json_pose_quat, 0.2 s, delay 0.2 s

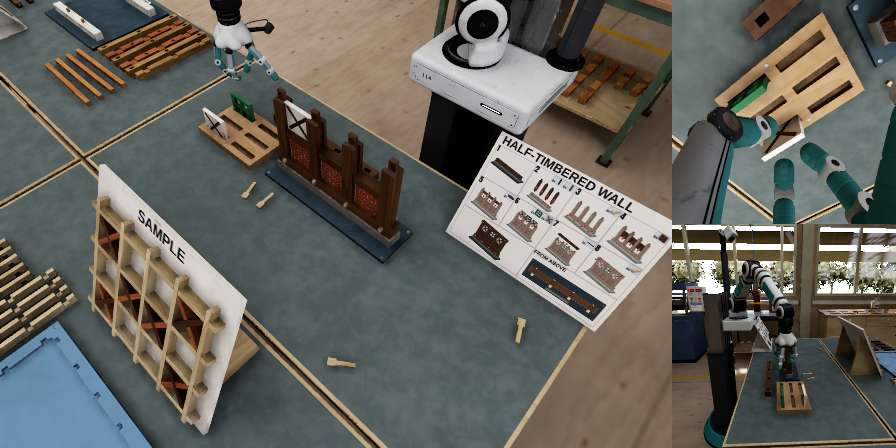R 398 -520 231, 2 3 -100, 100 -2 2, 29, tips 0 -22 147, 113 -37 129, 13 18 147, -13 18 146, -108 -35 133. Base. Camera 1017 441 1007, -43 -41 -81, -68 73 -1
{"arm": {"position": [0.398, -0.520, 0.231], "rotation": [0.001, -0.713, -0.701, -0.017], "gripper": 0.029, "thumb": [0.000, -0.022, 0.147], "index": [0.113, -0.037, 0.129], "middle": [0.013, 0.018, 0.147], "ring": [-0.013, 0.018, 0.146], "little": [-0.108, -0.035, 0.133]}, "base": [0.000, 0.000, 0.000]}

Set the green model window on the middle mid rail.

{"arm": {"position": [0.379, -0.576, 0.146], "rotation": [-0.002, -0.710, -0.704, -0.004], "thumb": [0.000, -0.022, 0.146], "index": [0.112, -0.037, 0.130], "ring": [-0.013, 0.019, 0.146], "little": [-0.112, -0.037, 0.129]}}
